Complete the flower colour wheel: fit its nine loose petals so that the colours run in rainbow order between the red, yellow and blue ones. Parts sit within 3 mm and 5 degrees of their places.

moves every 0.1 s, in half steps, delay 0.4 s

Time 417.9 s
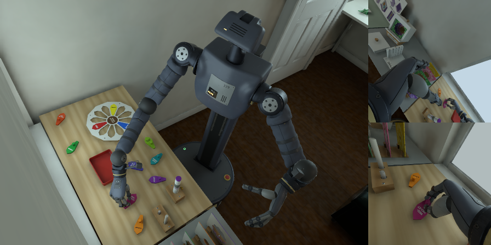C552 R472823377532593483478490403011t515533624i523559626m506558625r490540566l478540560e485770483 L579718337412546511494465593096t515512623i521394624m504394625r487393622l472396602e656752390

Ri500497499r500500498l501500498
Ri499497499r500500497
Rt500503499l500500498
hold
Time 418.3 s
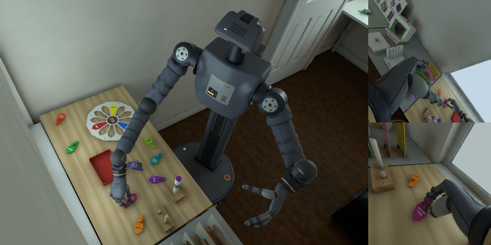C552 R472823377532593483478490403008t515532625i524556626m506555625r490540566l478540560e485770483 L579718337412546511494465593096t515512623i521394624m504394625r487393622l472396602e656752390

hold
R500496500
R500488500
R499476502500502500500
R498468503500504500500
R496466511500508500500
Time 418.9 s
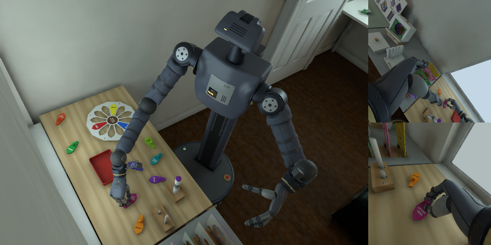C552 R472823377532593484478490403007t515533624i524555626m506555625r490540563l479540557e485770483 L579718337412546511494465593096t515512623i521394624m504394625r487393622l472396602e656752390

R494468519500514500500
R488472530501522498500
R483478539501530498500
R482484545500536500500
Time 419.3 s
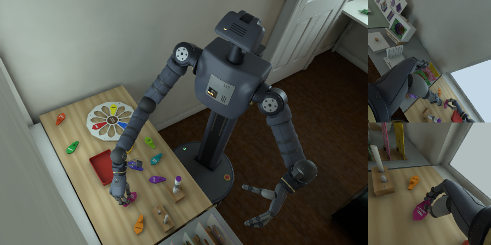C552 R471817378532593483475490404007t515533624i524555626m506555625r490540563l479540557e484770486 L579718337412546511494465593096t515512623i521394624m504394625r487393622l472396602e656752390

R483486548500538500500
R483488548501538498500
R483490548501538498500t502504499r500501499
R483490548501538498500
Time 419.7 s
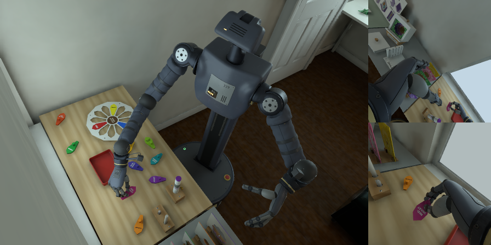C552 R468812384529593478459491409007t515533624i524555626m506555625r490540563l479540557e484773493 L579718337412546511494465593096t515512623i521394624m504394625r487393622l472396602e656752390

R483490548501538498500
R483492548501538498500
R483494548501538498500
R483494548501538498500
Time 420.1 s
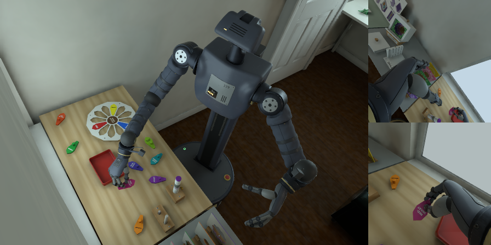C552 R464810394522593470435491425007t515533624i524555626m506555625r490541563l479540557e490778503 L579718337412546511494465593096t515512623i521394624m504394625r487393622l472396602e656752390

R484494546501538498500
R484496546500538500500
R483496548500538500500e526508515
R481496547501538498500e509502517
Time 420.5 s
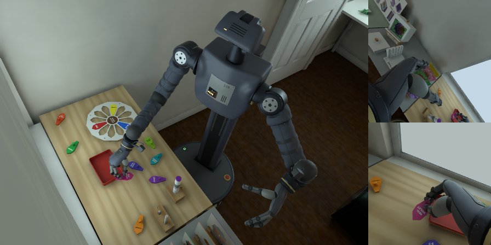C552 R460808405514593465416493446007t515533624i524555626m506555625r490541562l479540557e498782509 L579718337412546511494465593096t515512623i521394624m504394625r487393622l472396602e656752390

R482496545501536498500e509502512
R482498545501538498500e504500514
R484498546501538498500e504500514
R484498546500538500500e513504505
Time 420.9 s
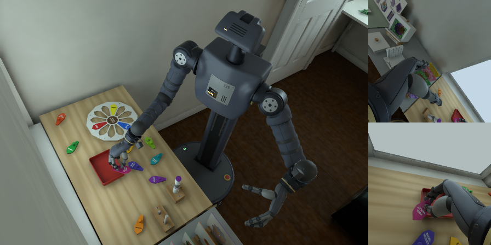C552 R456807415504593463404493472007t515533624i524555626m506555625r490541562l479540557e506785512 L579718337412545511494465593096t515512623i521394624m504394625r487393622l472396602e656752390

R483498548500538500500e509502505
R483498548501538498500e496498507
R482498545501538498500e502500501
R482500545500538500500e504502497
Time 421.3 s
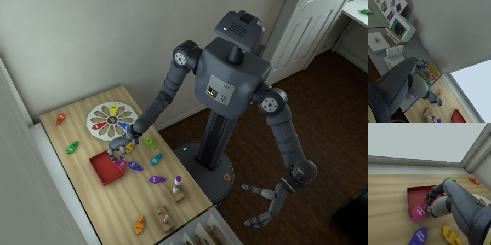C552 R452806425495593463400495500007t515533624i524555626m506555625r490541562l479540557e507785515 L579718337412546511494465593096t515512623i521394624m504394625r487393622l472396602e656752390

R482500545500538500500e492498502
R482498545498538499500e491498500
R482498545499538497500t500503499e504500493
R482500545501538498500e510502485
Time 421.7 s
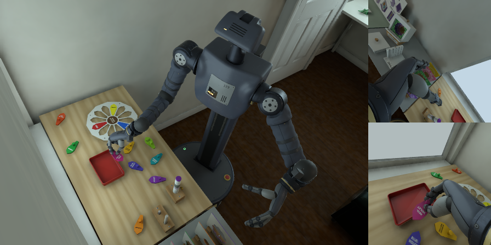C552 R448806435485593465404495529007t515533624i524555626m506555625r490541562l479540557e509785516 L579718337412546511494465593096t515512623i521394624m504394625r487393622l472396602e656752390

R480500544500538500500
R482502545500538500500
R482502545500538500500
R482502545498538499500
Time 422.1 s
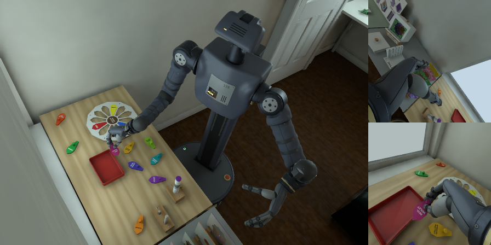C552 R443805446476593471418497557007t515533624i524555626m506555625r490541562l479540557e509785516 L579718337412546511494465593096t515512623i521394624m504394625r487393622l472396602e656752390

R481502547498538499500
R482504545500538500500
R480504544500538500500e493500484
R480506544500538500500e490498485
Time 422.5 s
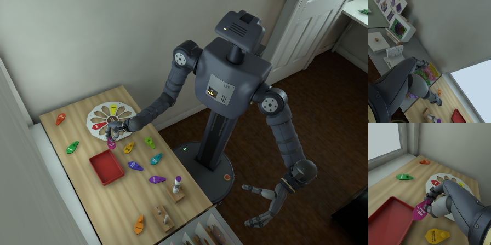C552 R439806455469592477435497576007t515533624i524555626m506555625r490541562l479540557e511786513 L579718337412546511494465593096t515512623i521394624m504394625r487393622l472396602e656752390

R479506546500538500500
R482506545498538499500
R482508545498538499500
R483510543500538500500e497498473
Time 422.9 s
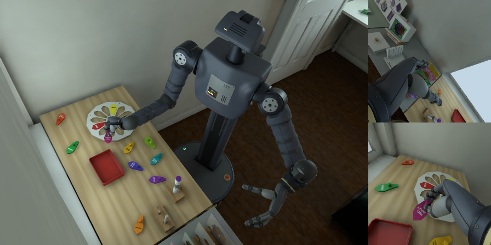C552 R435807465464592486459498591007t515533624i524555626m506555625r490541562l479540557e511786509 L579718337412546511494465593096t515512623i521394624m504394625r487393622l472396602e656752390

R482512540500536500500
R483516534500530500500
R486520529499524502500
R492526518499516502500
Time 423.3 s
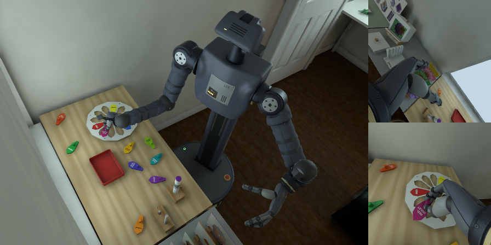C552 R431808475462592495486499599007t515533624i524555626m506555625r490541562l479540557e510786506 L579718337412546511494465593096t515512623i521394624m504394625r487393622l472396602e656752390

R497526510500508500500
R498522503
R500514500
R500506500
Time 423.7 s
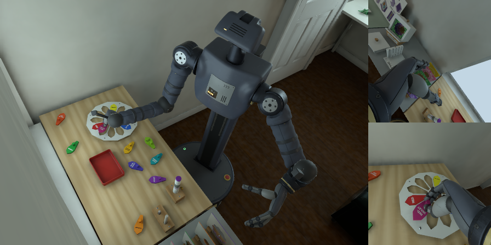C552 R428812482461592503507500600007t515533624i524555626m506555625r490541562l479540557e508785501 L579718337412546511494465593096t515512623i521394624m504394625r487393622l472396602e656752390

R500502500
hold
hold
R500502500497500496500
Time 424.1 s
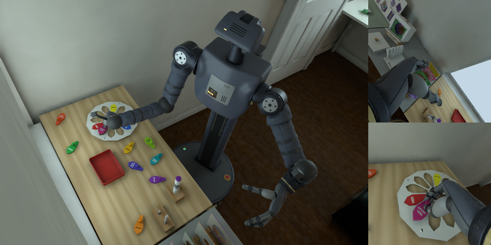C552 R428816483462592504509500600007t515533624i524555626m506555625r490541562l479540557e509785501 L579718337412546511494465593096t515512623i521394624m504394625r487393622l472396602e656752390

R497506501496500495500
R497512501496498495500
R499514502497498496500
R502510505
R503506506501500498500
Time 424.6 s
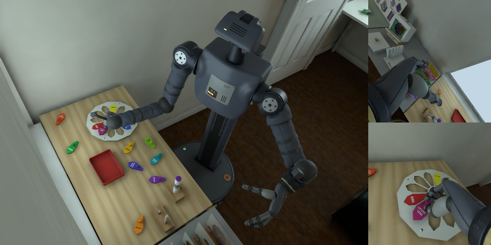C552 R427817483463593503509501600007t515533624i524555626m506555625r490541562l479540557e509785501 L579718337412546511494465593096t515512623i521394624m504394625r487393622l472396602e656752390

R501504503506500497500
R498506499512500495500
R499506497512500495500
R499506497512500495500
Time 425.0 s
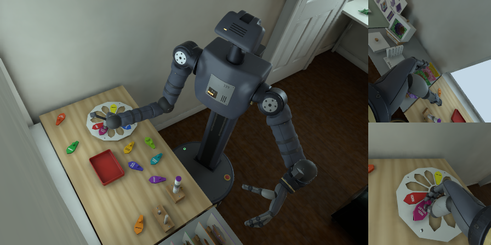C552 R427819483465594501508502600007t515533624i524554625m506556625r490541562l479540557e509785501 L579718337412546511494465593096t515512623i521394624m504394625r487393622l472396602e656752390

hold
hold
hold
R500500500
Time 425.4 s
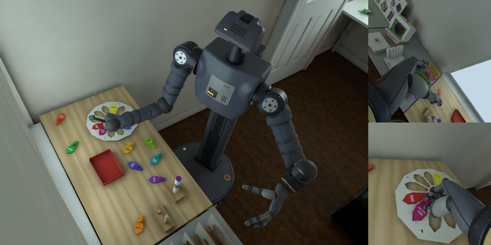C552 R427820483468594509508493599007t515533624i524554625m506554624r490541562l479540557e506784499 L579718337412546511494465593096t515512623i521394624m504394625r487393622l472396602e656752390

R500494500498502499500
R500488500496504495500
R498484499491506491500
R497486498485510485500i500499500
R496488500483514481500e482488471
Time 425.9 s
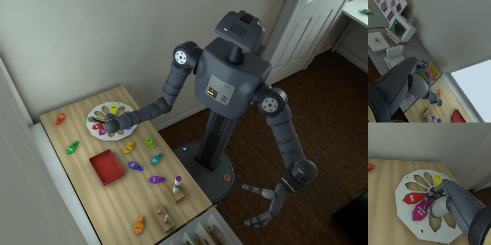C552 R427820483469594510508492599007t515533624i524554625m506555624r490541562l479540557e506784499 L579718337412546511494465593096t515512623i521394624m504394625r487393622l472396602e656752390

R497494501485512482500e490488465
R498496499487508486500e496490466
hold
hold
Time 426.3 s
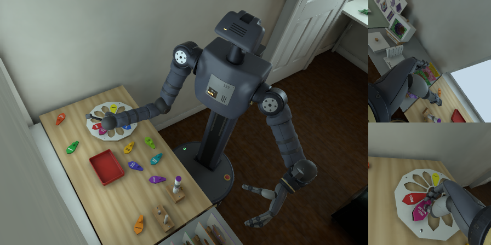C552 R427817483475597506512498599007t515533624i524554625m506556625r490541562l479540557e504783497 L579718337412545511494465593096t515512623i521394624m504394625r487393622l472396602e656752390

R501500503500500500500
R499500502
hold
R497502501499502497500
